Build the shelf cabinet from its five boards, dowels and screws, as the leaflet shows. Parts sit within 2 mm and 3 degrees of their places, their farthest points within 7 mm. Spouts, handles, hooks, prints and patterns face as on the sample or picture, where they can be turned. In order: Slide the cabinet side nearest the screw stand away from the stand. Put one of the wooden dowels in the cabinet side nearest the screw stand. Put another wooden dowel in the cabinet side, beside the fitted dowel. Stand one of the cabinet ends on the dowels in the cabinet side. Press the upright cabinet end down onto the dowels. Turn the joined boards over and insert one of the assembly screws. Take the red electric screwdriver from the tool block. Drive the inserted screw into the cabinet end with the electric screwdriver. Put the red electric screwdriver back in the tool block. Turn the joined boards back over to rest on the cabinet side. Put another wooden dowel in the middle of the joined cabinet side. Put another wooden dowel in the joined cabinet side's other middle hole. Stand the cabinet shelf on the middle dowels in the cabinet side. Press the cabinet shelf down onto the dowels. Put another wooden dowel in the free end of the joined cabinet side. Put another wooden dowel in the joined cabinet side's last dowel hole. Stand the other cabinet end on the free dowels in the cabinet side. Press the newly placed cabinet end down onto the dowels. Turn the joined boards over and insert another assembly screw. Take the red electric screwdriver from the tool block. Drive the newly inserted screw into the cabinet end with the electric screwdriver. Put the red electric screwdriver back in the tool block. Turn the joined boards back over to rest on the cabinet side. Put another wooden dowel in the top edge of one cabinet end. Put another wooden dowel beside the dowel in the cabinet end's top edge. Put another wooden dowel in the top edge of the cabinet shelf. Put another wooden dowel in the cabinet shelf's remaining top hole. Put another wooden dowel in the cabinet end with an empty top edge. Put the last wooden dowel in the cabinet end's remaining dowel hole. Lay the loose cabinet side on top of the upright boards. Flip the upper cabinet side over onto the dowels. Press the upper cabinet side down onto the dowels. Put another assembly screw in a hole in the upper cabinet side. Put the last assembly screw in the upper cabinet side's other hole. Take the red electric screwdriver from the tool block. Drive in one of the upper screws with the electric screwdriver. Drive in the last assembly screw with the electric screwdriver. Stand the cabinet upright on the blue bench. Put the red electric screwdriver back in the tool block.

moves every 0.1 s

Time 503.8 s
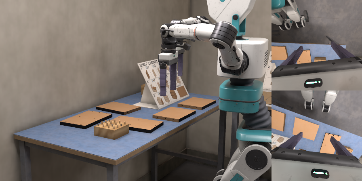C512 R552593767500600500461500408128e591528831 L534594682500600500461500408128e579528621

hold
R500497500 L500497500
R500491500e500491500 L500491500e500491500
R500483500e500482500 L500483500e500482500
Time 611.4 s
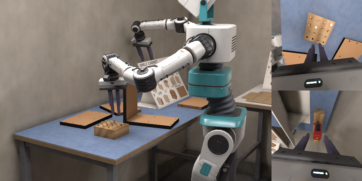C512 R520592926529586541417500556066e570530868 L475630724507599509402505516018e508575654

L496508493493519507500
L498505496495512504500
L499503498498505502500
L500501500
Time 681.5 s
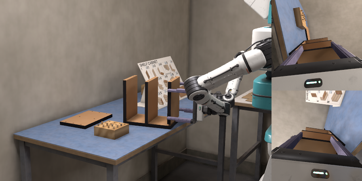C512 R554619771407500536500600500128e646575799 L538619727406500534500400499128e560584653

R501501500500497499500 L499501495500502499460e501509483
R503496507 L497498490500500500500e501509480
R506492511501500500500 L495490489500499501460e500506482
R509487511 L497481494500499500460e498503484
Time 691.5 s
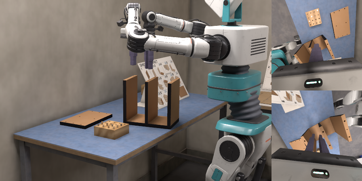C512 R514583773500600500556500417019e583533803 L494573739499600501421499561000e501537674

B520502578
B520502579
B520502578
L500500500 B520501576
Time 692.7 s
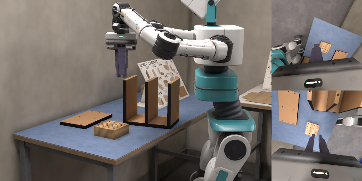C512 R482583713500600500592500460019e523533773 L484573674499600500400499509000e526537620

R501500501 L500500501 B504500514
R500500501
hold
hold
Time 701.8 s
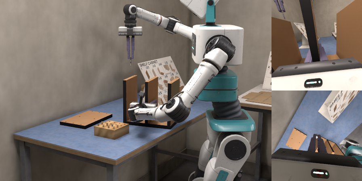C512 R492574814501600500600499493008e553530850 L522624766536500593593500464018e541604645

L499476501503499508500
L497457502509499522500
R501499499500499501500 L495446503514500534500
L496453503516499540500
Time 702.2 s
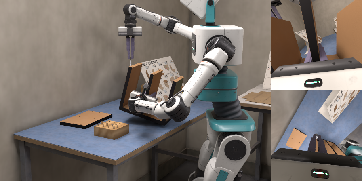C512 R492574814500600500600500494008e553530850 L521611767535501594589533467018e540602642

R501500500500500500500 L495466503516499542500e500501501
L496481503516499543500e503505505
L495488504516498543500e505507507
L496492504515498543500e507508508
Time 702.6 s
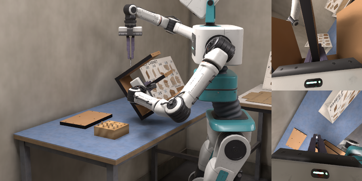C512 R492574814500600500600500494008e553530850 L519602768532500595547587484018e542604643

L495493503514498543500e506508508
L494493502513498544500e506507508
L495493503513498544500e506507508
L495493503514498544500e505506509
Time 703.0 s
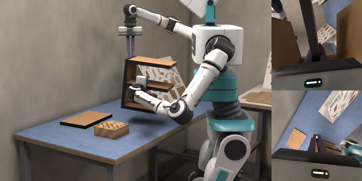C512 R492574814500600500600500494008e553530850 L516601769529501596490599502018e545608647

L495495503513498544500e505506509
L494497503512498544500e505506509
L495500503512498544500e506507510
L495511503512498544500e510509511
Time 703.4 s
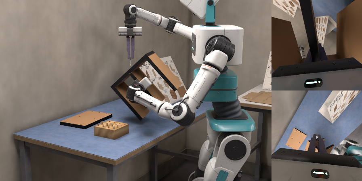C512 R492574814500600500600500494008e553530850 L514601771526500597424562520018e548611651

L495523503511498543500e512510512
L495531503509498537500e513509513
L497533502506498528500e511507512
L499525501503499517500e507505507
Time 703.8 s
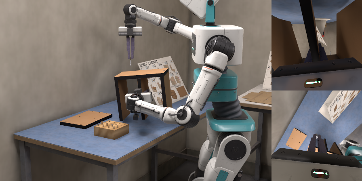C512 R492574814500600500600500494008e553530850 L512614772523500597403507523018e553615657

L500515501501499507500e503503504
L500507501e501501503
L501506500500500500500e501500502
L501502499e500500501
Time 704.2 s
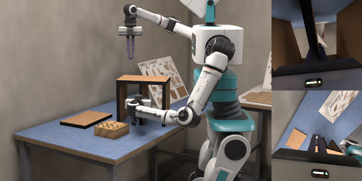C512 R492574814500600500600500494008e553530850 L511620772523500597403500523018e555616659

R500500500
hold
hold
hold
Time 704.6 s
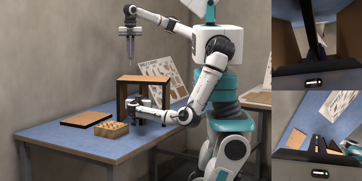C512 R492574814500600500600500494008e553530850 L511620772523500597403500523018e554616659

R498500489500501500500
R494501475500503500500
R490502459500505500500
R487502448500506500500
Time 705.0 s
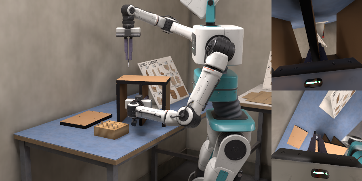C512 R489575801501600500599499488008e547529846 L511620772523500597403500523018e555616659

R485502442500506500500e469491467 L501501500
R484502440499506500500e470491463
R486503447499506501500e475494466
R490505459500505501500
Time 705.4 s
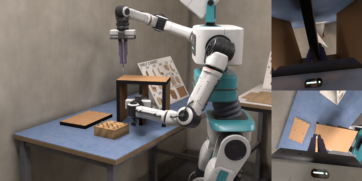C512 R482576777501600501598499479008e534526830 L511620772523500597403500523018e555616659

R494509475
R497513489499501500500
R499509497499501500500
hold
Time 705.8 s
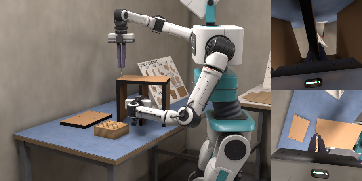C512 R481580772501600500597499477008e531527826 L511620772523500597403500523018e555616659

hold
hold
hold
hold
hold
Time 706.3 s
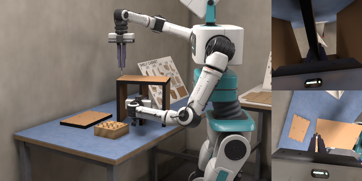C512 R481580772500600500597500477008e531527826 L511620772523499597403500523018e555616659

hold
hold
R500500500
hold
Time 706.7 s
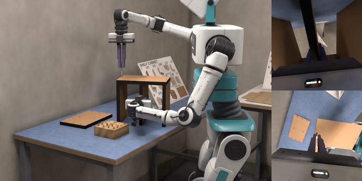C512 R481580772500600500597500477008e531527826 L511620772522499597403500522018e555616659

hold
hold
hold
hold
hold
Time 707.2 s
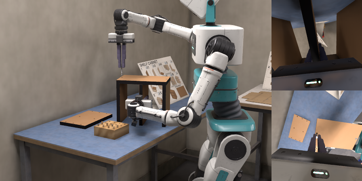C512 R481580772500600500597500477008e531527826 L511620772522499597403500522018e555616659

hold
hold
hold
hold
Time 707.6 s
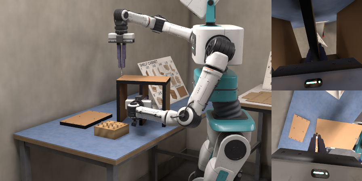C512 R481580772500600500597500477008e531527826 L511620772522499597403500522018e555616659

hold
hold
hold
hold
